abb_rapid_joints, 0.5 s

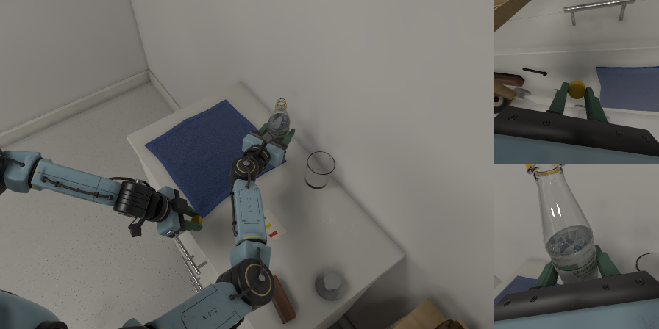R joints 45 35 -46 63 -27 -36 -96, 714 -423 140, 92 -35 -17, -35 -94 1, 58. L joints 83 -11 -109 75 67 -40 35, 417 -243 83, 24 -53 -81, 91 42 0, 31. Torso joints 339. Camera 10 -444 1006, 54 9 -83, 18 -98 1
T_ROB_R: MoveAbsJ [45.4,35.1,-46.3,62.9,-27.4,-36.1,-95.7], vmax, fine, tool0;
T_ROB_R: g_MoveTo 58.4;
T_ROB_L: MoveAbsJ [82.9,-11.5,-109.0,75.0,66.9,-39.6,35.3], vmax, fine, tool0;
T_ROB_L: g_MoveTo 30.6;
Set_torso [338.9];

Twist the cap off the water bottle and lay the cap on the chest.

T_ROB_R: MoveAbsJ [45.4,35.3,-46.3,63.4,-27.0,-36.3,-96.1], vmax, fine, tool0;
T_ROB_R: g_MoveTo 54.9;
T_ROB_L: MoveAbsJ [75.3,-21.0,-111.0,61.1,58.7,-44.2,48.2], vmax, fine, tool0;
T_ROB_L: g_MoveTo 26.2;
Set_torso [337.2];
